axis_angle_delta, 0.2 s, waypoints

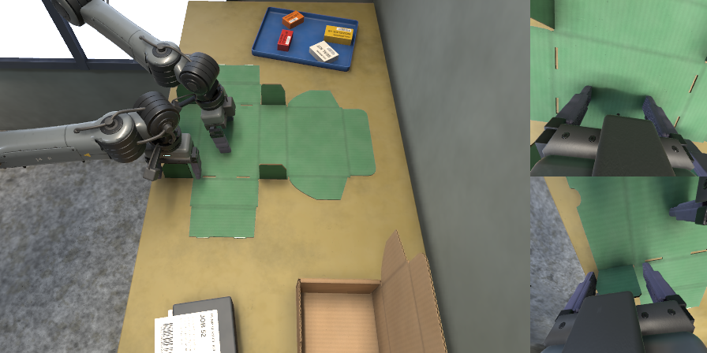R 374 -133 35, 0 0 -100, 100 0 0, 84. L 477 0 17, 19 0 -98, 1 -100 0, 94. Base. Camera 590 -599 800, -1 51 -86, 100 2 0

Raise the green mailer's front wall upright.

right position: -0.4 0.0 0.0; rotation: 0.05 1.00 -0.07 0.1
left position: -0.7 0.4 -1.3; rotation: -0.06 1.00 0.04 0.6; gripper: 9.4
base: 0.0 0.0 0.0
